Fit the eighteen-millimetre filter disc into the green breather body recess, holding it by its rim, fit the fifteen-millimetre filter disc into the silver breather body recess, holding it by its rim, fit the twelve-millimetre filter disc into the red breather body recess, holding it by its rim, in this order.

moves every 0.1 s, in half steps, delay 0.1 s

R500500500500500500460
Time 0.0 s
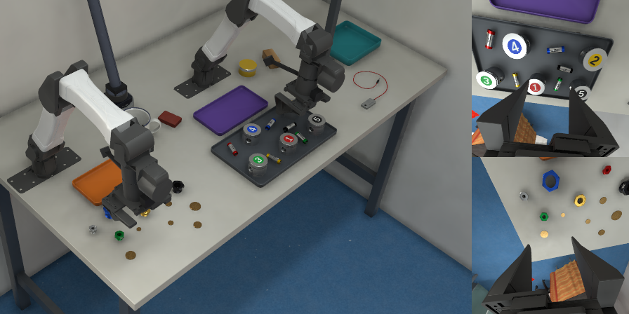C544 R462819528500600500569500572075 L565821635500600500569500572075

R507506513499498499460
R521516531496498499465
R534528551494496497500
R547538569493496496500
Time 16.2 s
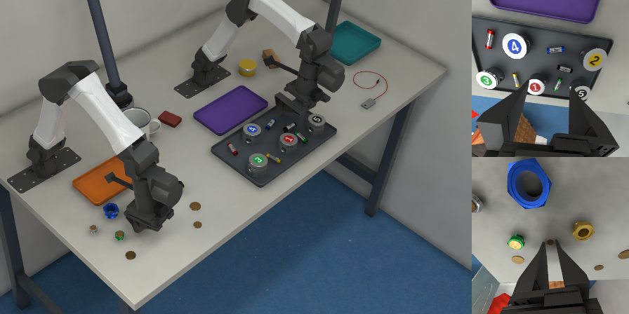C544 R469848537509599489553504584020 L565821635500600500569500572075

hold
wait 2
R500500497
R499490499
R499472507500494503500
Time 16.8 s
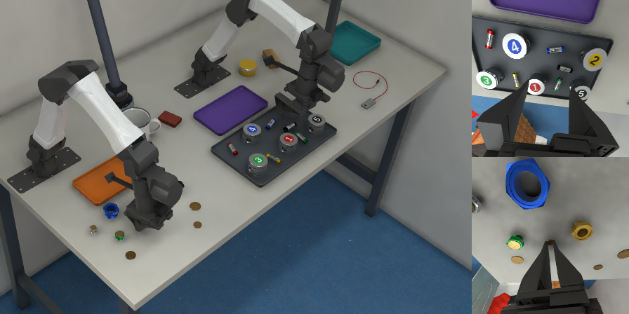C544 R469847537510599489553504584011 L565821635500600500569500572075

R499452524502484507500
R501444548502478510500
R502448579503474511500
R504462600503472511500
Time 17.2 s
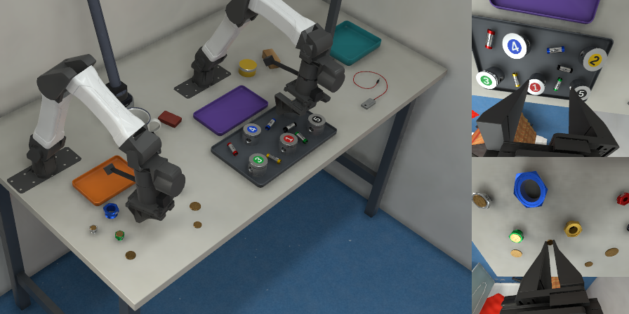C544 R469840542507599491546505588011 L565821635500600500569500572075

R506480610503472511500
R510498606503472511500
R511514593505474513500
R509522569505478510500
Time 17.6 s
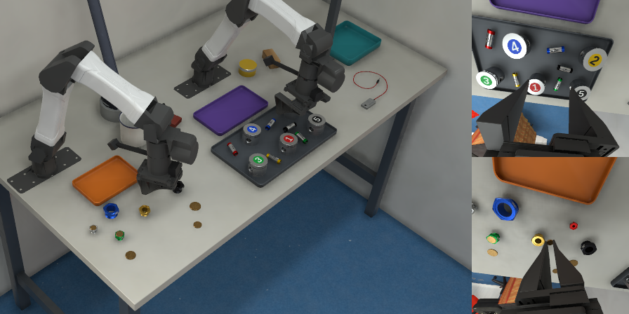C544 R471836561502600494529505596011 L565821635500600500569500572075

R507526545503482508500
R505522524
R503514511500494503500
hold
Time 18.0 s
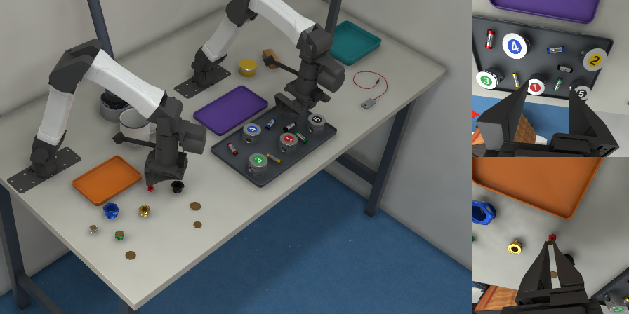C544 R473840571497600496517504598011 L565821635500600500569500572075

hold
hold
R500508500500502500500
R500516500500504500500
R501516501
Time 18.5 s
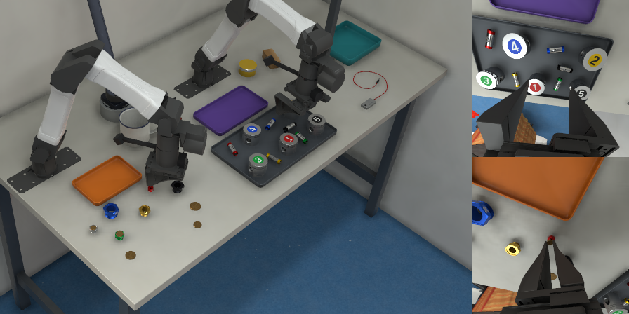C544 R473841571497600496517504599011 L565821635500600500569500572075

R503512500
hold
hold
hold
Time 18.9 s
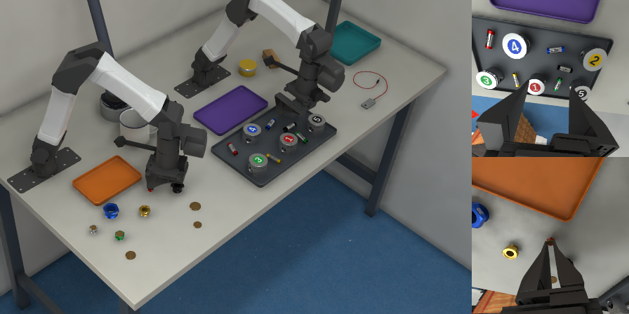C544 R473843571497600496518504598011 L565821635500600500569500572075

R504504498500502500500
R507506498
R508506500
R507506501
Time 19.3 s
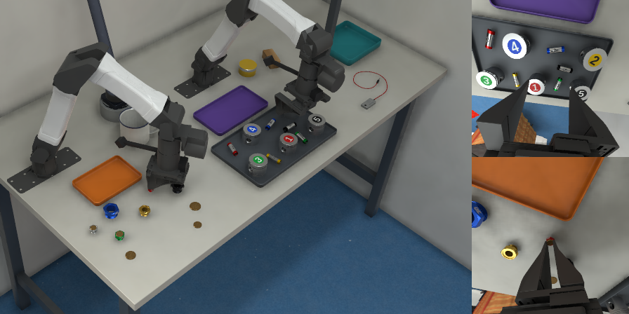C544 R474844571497600496518504598011 L565821635500600500569500572075

R504506501
hold
hold
R503502500500502500510
R503500500500502500503
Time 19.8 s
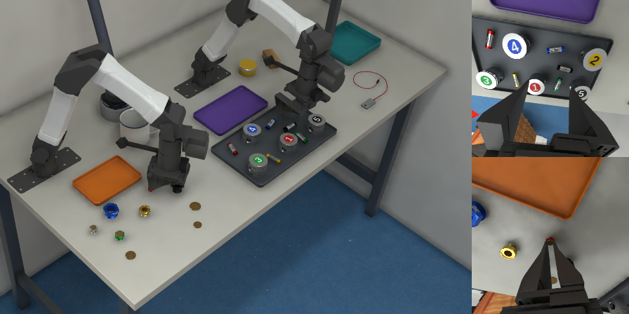C544 R474844571496600496518504598011 L565821635500600500569500572075

hold
hold
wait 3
R500490500
R496478499501500499536
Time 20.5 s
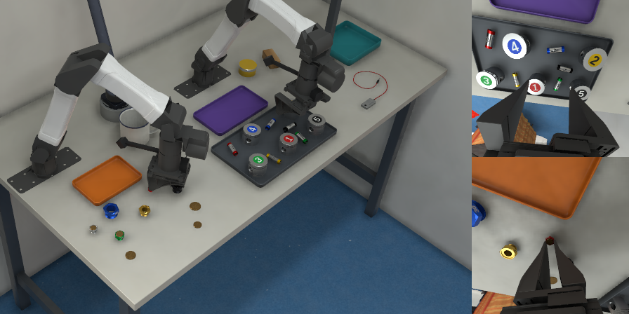C544 R474844571496600496519504598014 L565821635500600500569500572075

R489452500
R483430500
R472412504
R463404507
